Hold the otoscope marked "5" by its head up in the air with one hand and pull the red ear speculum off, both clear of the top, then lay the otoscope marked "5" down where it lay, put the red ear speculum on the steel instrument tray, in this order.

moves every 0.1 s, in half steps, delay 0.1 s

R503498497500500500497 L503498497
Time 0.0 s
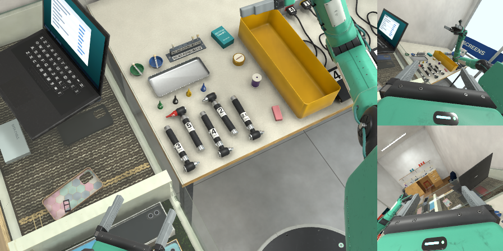C561 R521676428406508467471533590110e618752459 L476707320536507593591475467110e510728197

R500506497503500497500 L502500501
R497520495505498494489 L502504507499502504500
R488542493510494488500 L503508515498504509500
R480564489515492481491 L504510524498506512500
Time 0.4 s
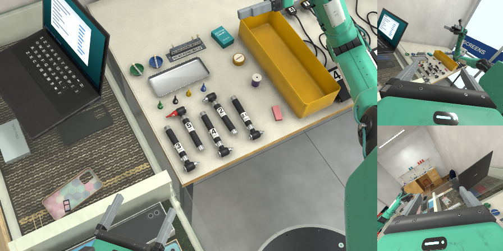C561 R520681427407513466471531591099e618752459 L476708322537509593591477466110e509728199

R476578488519492474500 L503516534496508515500
R476588488521492471491 L503520541496510517500
R476590488521490471500 L503522547495512519500
R475592487523490472491 L502524548495512522500
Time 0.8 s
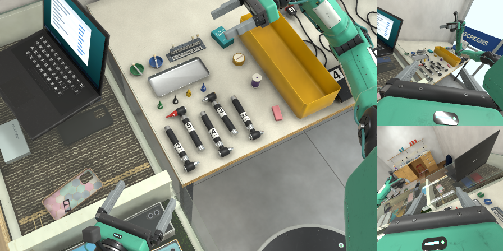C561 R514699425414536463470523593081e621750460 L476712331542516589591487460110e505727208

R476590488523490472500 L502524548495512522500
R478588489521490471491 L503524547494512521500
R478590489521490471500 L502524548494512521500
R478588489523490472492 L502522548495512522500
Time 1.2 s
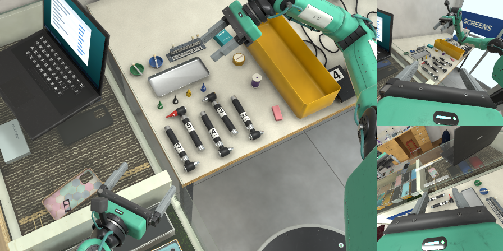C561 R508719423427558465467515593063e622740462 L476717342547527584588499452110e501725220

R478588489523490472500e502392520 L502524548495512522500
R476588491523490472491e500348518 L503524547495510522500e490480556
R478586492520492472500e489308507 L502524545494510521500
R479584494522492474500e462296490 L500522544494512521500
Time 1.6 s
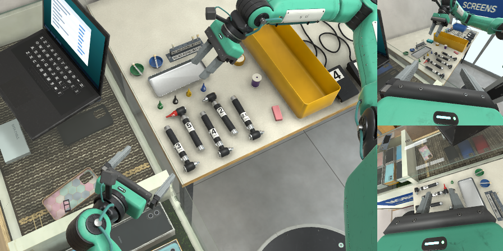C561 R503738422443577471462507592046e622712466 L476723352549538579582510444110e499722232

R481586492522492474490 L502522545495512519500
R479590491520490475500 L502522545496510520500
R481582492515492479500 L500522541496510517500
R486568491513494485500 L501518534496508515500
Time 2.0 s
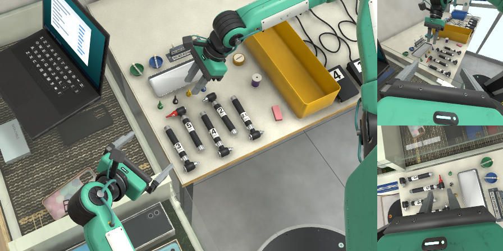C561 R499758421461590480457502590036e606683460 L475728362550547573575519437110e498719245

R494550495508496491500 L503512525497506513500
R498538496 L503506515500504510500
R503524497501500498497 L502500507499502504500
R503510497502500501497
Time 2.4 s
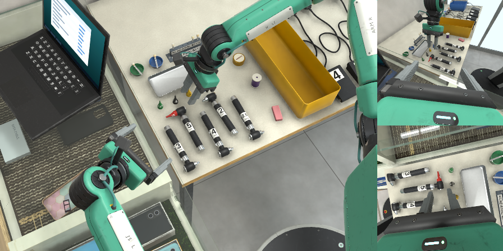C561 R498767420465592482456500590033e598680458 L475730366549551571572523434110e499718250

hold
R503496497500500500500 L503498497
hold
hold
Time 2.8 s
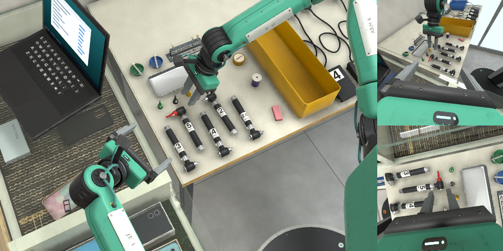C561 R498767420465592483456500590033e598680458 L475730366549551571572522434110e499718250

R501498498
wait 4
R504496495 L504496495
R504494495
L504496495
hold
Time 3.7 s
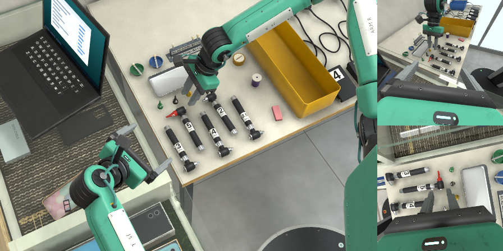C561 R498767420465592483456500590033e599680458 L475730366549551571572522434110e499718250

hold
R507510501
R510524503500500500497
R509540502
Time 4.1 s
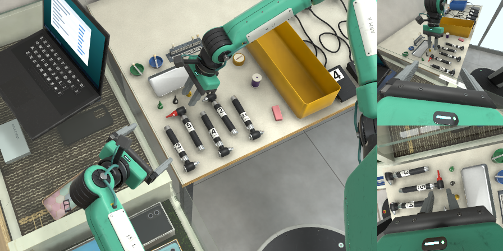C561 R499770421465592482456500590030e599681458 L476730366549551571572522434110e499718250

R504550501
R498548499
R495536496
R494526492
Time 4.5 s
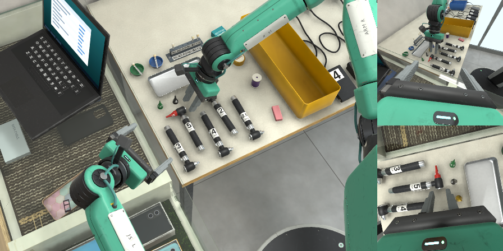C561 R498779421465592482456500590030e594682458 L475730366549551571572522434110e499718250

R494520492500500500495
R495510493
R494500495
hold
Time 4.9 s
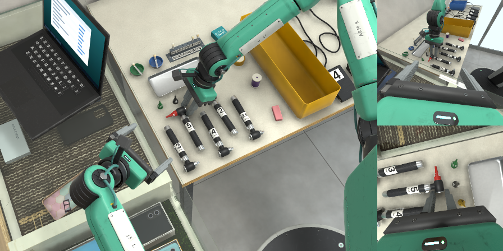C561 R497782420465592482456501590025e590682457 L475730366549551571572522434110e499718250

hold
hold
R501496498502500501475
hold
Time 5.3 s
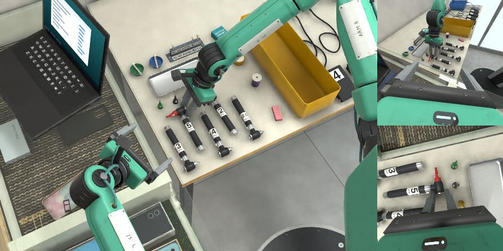C561 R496782420465592483456500590023e590682457 L476730366549551571572522434110e499718250

hold
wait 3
R503484497 L501502506501502506492
R503468497 L500506516500504510474
R503448497 L500512531499506517500
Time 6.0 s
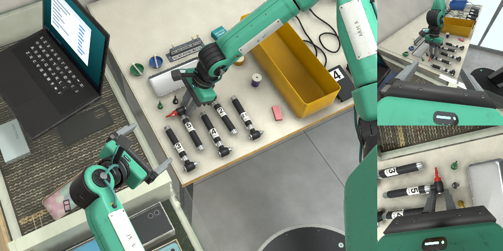C561 R496780419465592483456500590023e591681457 L475731367548553570570524433097e499717252

R504434495500500503500 L498518540501508521477
R504424488502496507500e533494504 L499522548501510524500
R505424481504494511500 L499524548500510526479
R507428472508490519500 L502524551500510526500
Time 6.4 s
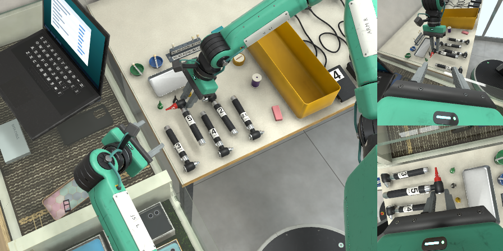C561 R497765418461591484454496589023e599679458 L474736378543561566560535428043e501715263

R511432465508486525500 L505522551501508524483
R510444462508486525500 L509522549499508523500
R509454466508488522500 L515522548499508520500
R507468475507490516500 L521522543500506516500
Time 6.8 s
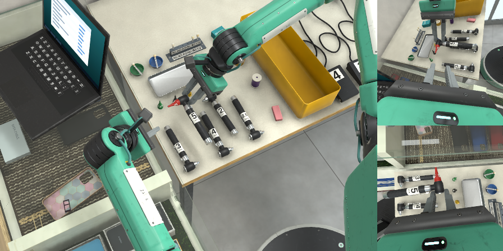C561 R498754412449585485448484584023e607679459 L475740388538567564550543425026e504714275

R505480484504494511500 L528522538501502511500
R503490490 L528518526
L524510517
L513504506500500500500
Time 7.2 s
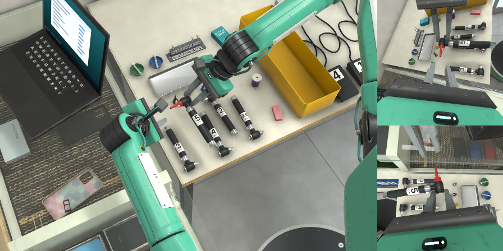C561 R499751409444581485446478582023e609679459 L480745395535569563545546424026e505716278

hold
hold
L503496497
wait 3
L511496506500502500496
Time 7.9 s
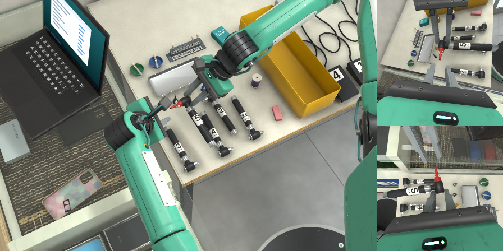C561 R499751409444581485446478582023e609679459 L481745396535569563545546424026e505716279

L518496512502502501491
L523498516
L524500515500500500497
L523502513
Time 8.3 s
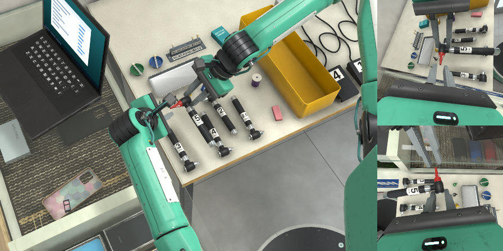C561 R499751409444581485446478582023e609679459 L485745400535569563545547424014e506716281

L518502510
L510500503
hold
hold
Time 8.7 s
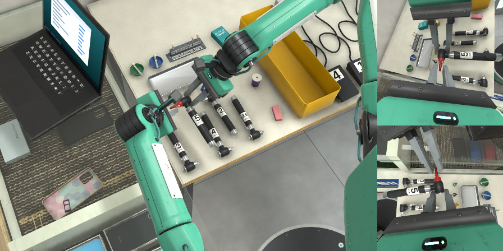C561 R499751409444581485446478582023e609679459 L487746401535569563545546423014e507716282

L503496497500500500486
hold
hold
hold
hold
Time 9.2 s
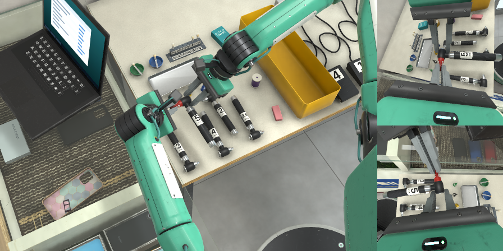C561 R499751409444581485446478582023e609679459 L487746401535569563545546423005e507716282

hold
L497496495
L490496490
L484494485
L478492479
L469490472
